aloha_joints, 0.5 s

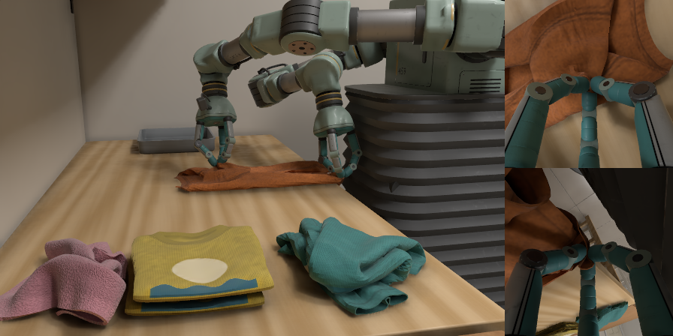R joints 66 21 -84 135 98 -98 21, 275 34 23, -9 37 -92, -48 80 37, 3, tips 0 -11 144, 7 3 142, -8 3 142. L joints 94 -20 -118 45 -114 112 30, 539 -62 41, 0 38 -93, 100 7 4, 2, tips 0 10 144, 8 -4 143, -8 -4 143. Torso joints 262. Base. Camera 659 992 289, -18 -95 -24, -98 19 0
[1.636, -0.343, -2.060, 0.786, -1.984, 1.950, 0.523, 0.02, 0.000, 0.010, 0.144, 0.008, -0.004, 0.143, -0.008, -0.004, 0.143, 1.150, 0.360, -1.467, 2.360, 1.716, -1.710, 0.373, 0.02, 0.000, -0.011, 0.144, 0.007, 0.003, 0.142, -0.008, 0.003, 0.142, 0.262, 0.000, 0.000, 0.000]

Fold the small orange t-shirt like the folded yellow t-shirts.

[1.635, -0.346, -2.061, 0.783, -1.984, 1.951, 0.522, 0.17, 0.000, 0.020, 0.147, 0.018, -0.010, 0.146, -0.018, -0.010, 0.146, 1.151, 0.360, -1.467, 2.360, 1.718, -1.710, 0.373, 0.18, 0.000, -0.020, 0.147, 0.018, 0.010, 0.146, -0.018, 0.011, 0.146, 0.262, 0.000, 0.000, 0.000]
